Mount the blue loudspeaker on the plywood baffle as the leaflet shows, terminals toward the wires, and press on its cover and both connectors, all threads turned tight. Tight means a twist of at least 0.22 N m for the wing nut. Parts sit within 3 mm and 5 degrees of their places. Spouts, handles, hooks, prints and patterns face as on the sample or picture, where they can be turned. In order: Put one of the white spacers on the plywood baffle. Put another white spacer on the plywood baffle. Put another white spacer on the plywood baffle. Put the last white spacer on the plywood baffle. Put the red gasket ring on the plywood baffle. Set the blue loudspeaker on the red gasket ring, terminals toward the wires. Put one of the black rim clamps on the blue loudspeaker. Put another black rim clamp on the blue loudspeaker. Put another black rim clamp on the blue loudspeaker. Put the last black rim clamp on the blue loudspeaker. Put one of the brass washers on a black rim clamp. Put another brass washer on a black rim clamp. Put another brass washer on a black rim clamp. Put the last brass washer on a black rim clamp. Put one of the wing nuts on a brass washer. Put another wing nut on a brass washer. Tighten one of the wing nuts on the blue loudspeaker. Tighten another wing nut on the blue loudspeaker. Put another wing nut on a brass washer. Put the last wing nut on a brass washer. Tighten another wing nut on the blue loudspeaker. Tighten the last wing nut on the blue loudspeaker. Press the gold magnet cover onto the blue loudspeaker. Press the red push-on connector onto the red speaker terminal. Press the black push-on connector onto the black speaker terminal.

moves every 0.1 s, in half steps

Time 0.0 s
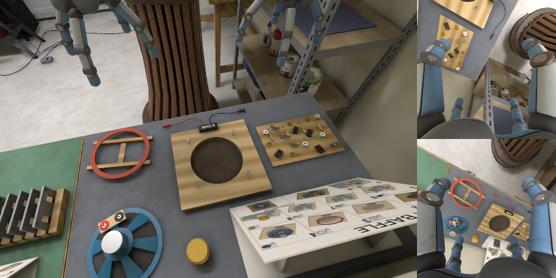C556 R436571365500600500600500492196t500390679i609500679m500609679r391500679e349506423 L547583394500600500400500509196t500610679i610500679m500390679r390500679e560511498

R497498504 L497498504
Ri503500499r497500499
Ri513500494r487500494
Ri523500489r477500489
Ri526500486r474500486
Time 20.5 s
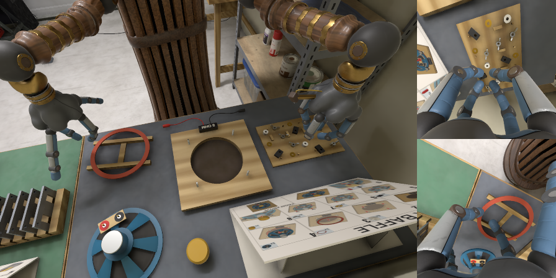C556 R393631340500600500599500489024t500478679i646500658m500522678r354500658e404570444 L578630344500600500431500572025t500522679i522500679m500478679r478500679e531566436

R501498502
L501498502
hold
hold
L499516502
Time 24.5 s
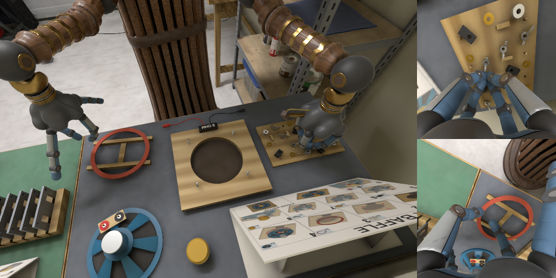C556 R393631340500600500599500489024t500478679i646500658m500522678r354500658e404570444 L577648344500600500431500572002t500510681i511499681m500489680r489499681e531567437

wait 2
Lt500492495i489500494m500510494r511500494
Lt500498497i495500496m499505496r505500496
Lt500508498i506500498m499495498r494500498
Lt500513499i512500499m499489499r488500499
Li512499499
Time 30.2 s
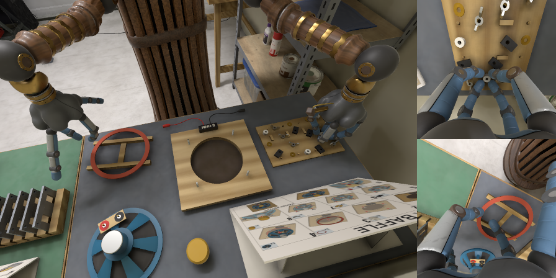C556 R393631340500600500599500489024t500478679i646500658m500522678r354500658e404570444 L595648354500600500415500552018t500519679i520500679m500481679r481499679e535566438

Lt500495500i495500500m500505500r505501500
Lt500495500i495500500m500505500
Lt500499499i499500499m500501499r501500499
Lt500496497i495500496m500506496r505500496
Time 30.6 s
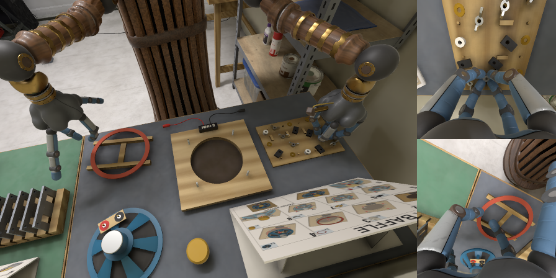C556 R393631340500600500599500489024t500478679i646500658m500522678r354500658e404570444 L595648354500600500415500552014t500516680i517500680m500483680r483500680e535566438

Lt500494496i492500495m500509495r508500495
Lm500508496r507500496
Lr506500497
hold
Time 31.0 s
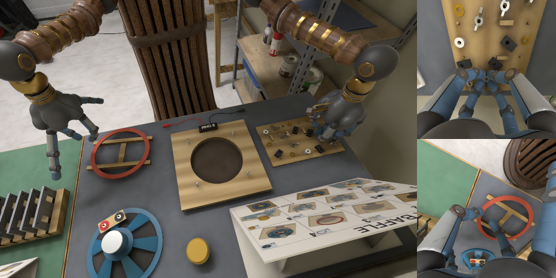C556 R393631340500600500599500489024t500478679i646500658m500522678r354500658e404570444 L595648354500600500415500552013t500516679i516500678m500484679r484500678e535566438

hold
L496482501
L488466498
L465462485
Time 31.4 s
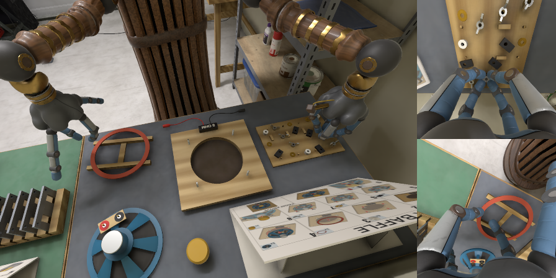C556 R393631340500600500599500489024t500478679i646500658m500522678r354500658e404570444 L593644353500600500415500552013t500516679i516500678m500484679r484500678e534567439

L435468474
L411472463
L397474454
L391474452
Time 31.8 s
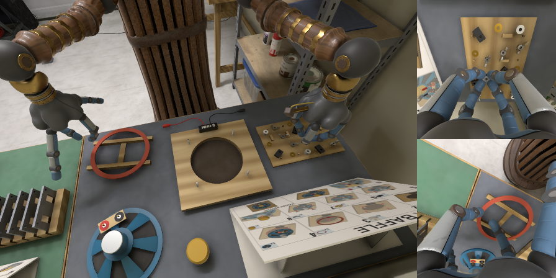C556 R393631340500600500599500489024t500478679i646500658m500522678r354500658e404570444 L572638344500600500415500552013t500516679i516500678m500484679r484500678e529567439

L391476452
L391478452
L391480452
L391484452i493499496m499508496r506501497
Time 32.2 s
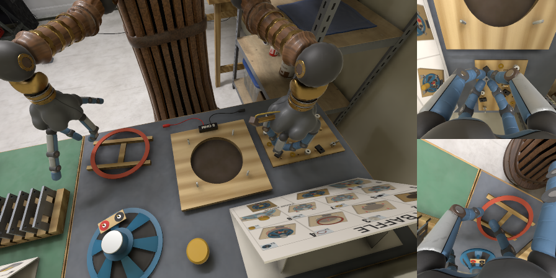C556 R393631340500600500599500489024t500478679i646500658m500522678r354500658e404570444 L548633333500600500415500552013t500516679i516500678m500484679r484500678e525567435

L391486454
L391488454
L391490452
L389494452
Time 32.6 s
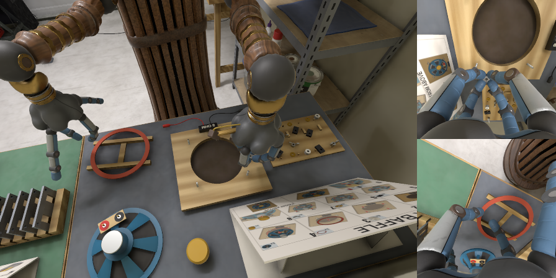C556 R393631340500600500599500489024t500478679i646500658m500522678r354500658e404570444 L523631322500600500415500552013t500516679i516500678m500484679r484500678e520564427

L391496454
L391496454
L392496455
L402498458
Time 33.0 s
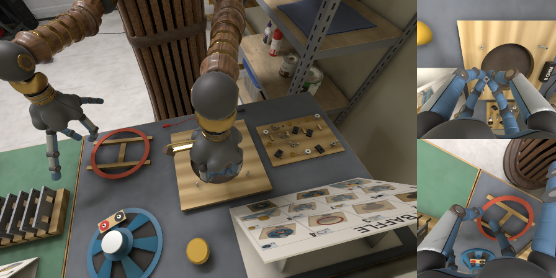C556 R393631340500600500599500489024t500478679i646500658m500522678r354500658e404570444 L498631311500600501415500552013t500516679i516500678m500484679r484500678e513558415

L415500464i494499497
L442500476
L470500489
L487502496
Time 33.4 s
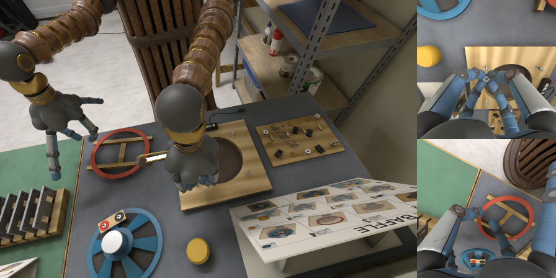C556 R393631340500600500599500489024t500478679i646500658m500522678r354500658e404570444 L486632306500600501415500552013t500516679i516500678m500484679r484500678e508553408

L492500498
hold
hold
hold
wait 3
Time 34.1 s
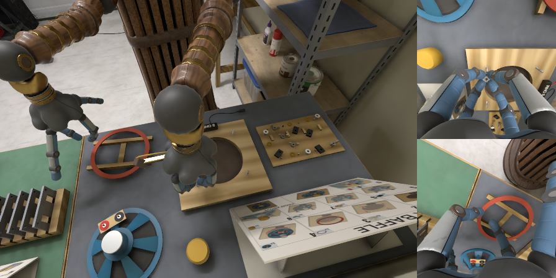C556 R393631340500600500599500489024t500478679i646500658m500522678r354500658e404570444 L486632305500600500415500552013t500516679i516500678m500484679r484500678e507553407

hold
hold
hold
hold
L503498503
hold
L501498502
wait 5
L501500502
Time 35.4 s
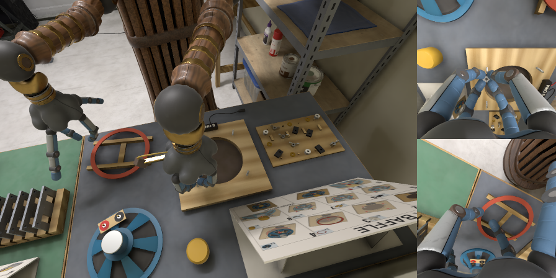C556 R393631340500600500599500489024t500478679i646500658m500522678r354500658e404570444 L486632305500600500415500552013t500516679i516500678m500484679r484500678e507553407

L501506504
L501508504
L499510504
L499508502
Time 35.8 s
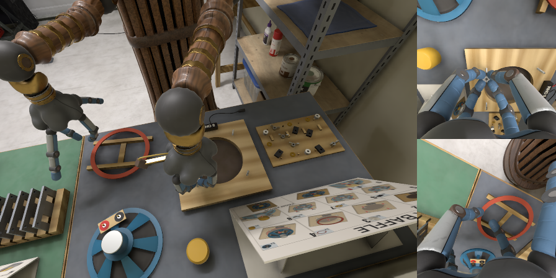C556 R393631340500600500599500489024t500478679i646500658m500522678r354500658e404570444 L486634306500600500415500552013t500516679i516500678m500484679r484500678e507553407

L501508502
L501510502i495500497
L501510504
L501508504
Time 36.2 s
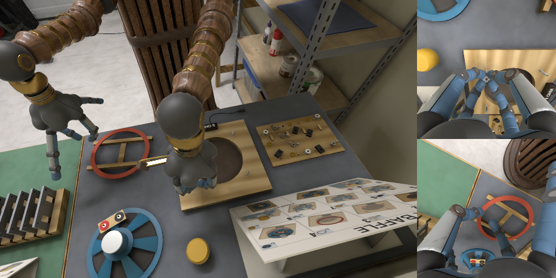C556 R393631340500600500599500489024t500478679i646500658m500522678r354500658e404570444 L486637306500600500415500552013t500516679i517500678m500484679r484500678e507553407

L501508502
L501510502
L501510502
L501508502
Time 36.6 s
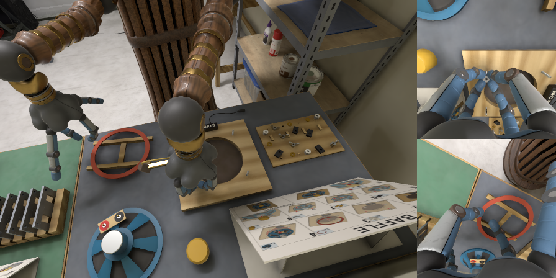C556 R393631340500600500599500489024t500478679i646500658m500522678r354500658e404570444 L486639306500600500415500552013t500516679i517500678m500484679r484500678e507552407

L499508502
L499510502
L501508502
L501508502
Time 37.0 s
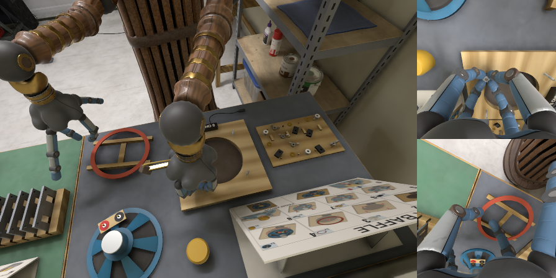C556 R393631340500600500599500489024t500478679i646500658m500522678r354500658e404570444 L486642306500600500415500552013t500516679i517500678m500484679r484500678e507552406

L501508502
L501508502
L501508502
L501508502
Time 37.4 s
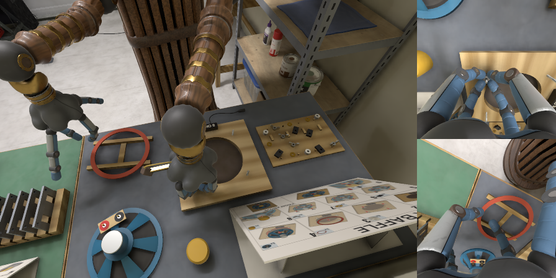C556 R393631340500600500599500489024t500478679i646500658m500522678r354500658e404570444 L486644306500600500415500552013t500516679i517500678m500484679r484500678e507552406

L501506502
hold
hold
hold
Lt500497498i497500499m500505497r503500498
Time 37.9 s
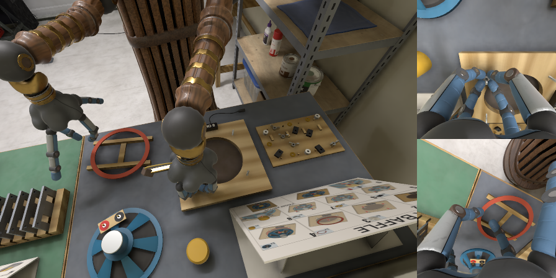C556 R393631340500600500599500489024t500478679i646500658m500522678r354500658e404570444 L486645306500600500415500552013t500516679i517500678m500484679r484500678e507552405

Lt500499500i499500500m500501500r501500500
Lt500501500i501500500m500499500r499500500
Lt500502500i501500500m500498500r498500500
Lt500502499i502500499m500498499r498500499
